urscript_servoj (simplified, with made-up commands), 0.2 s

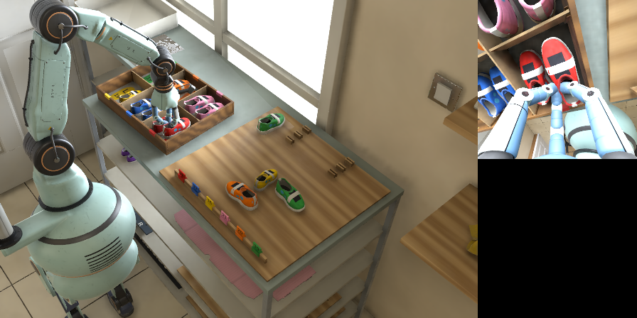R joints 95 14 121 18 45 120, -38 -401 895, 2 -2 -100, -68 73 -3, 2, tips 0 -8 146, 10 6 147, -7 2 146. Torso joints 165. Base. Camera -1265 308 2144, 54 -45 -71, -63 -77 1
servoj([1.6495, 0.2507, 2.1204, 0.3081, 0.7924, 2.0978])
rq_move(252)
set_thumb([0.000, -0.008, 0.146])
set_index([0.010, 0.006, 0.147])
set_middle([-0.007, 0.002, 0.146])
set_torso([0.165])
set_base([0.000, 0.000, 0.0000])

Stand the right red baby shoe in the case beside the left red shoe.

servoj([1.6407, 0.2828, 2.1420, 0.3272, 0.7361, 2.0816])
rq_move(255)
set_thumb([0.000, -0.001, 0.143])
set_index([-0.002, -0.001, 0.140])
set_middle([0.003, -0.002, 0.140])
